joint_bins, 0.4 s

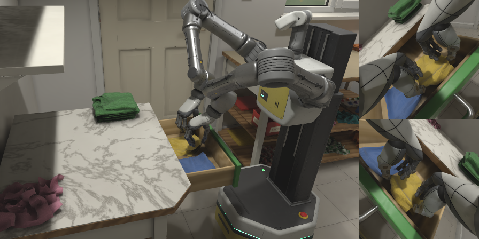R joints 121 41 -120 119 -113 40 -81, 501 -35 733, -11 0 -99, 95 30 -10, 23, tips 15 31 134, 25 70 135, 6 71 135, -11 71 132. L joints 112 50 -111 122 -114 47 -89, 500 66 734, -11 -1 -99, -95 29 10, 25, tips 15 -30 134, 25 -71 135, 7 -71 135, -12 -72 131. Torso joints 477. Base. Camera 963 1097 1457, -30 -82 -49, -95 31 5

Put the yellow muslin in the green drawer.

147 138 131 134 128 135 129 71 128 126 128 128 131 128 128 129 128 128 131 128 147 138 131 133 129 133 127 76 128 130 128 128 126 128 128 126 128 128 125 128 128 128 128 128
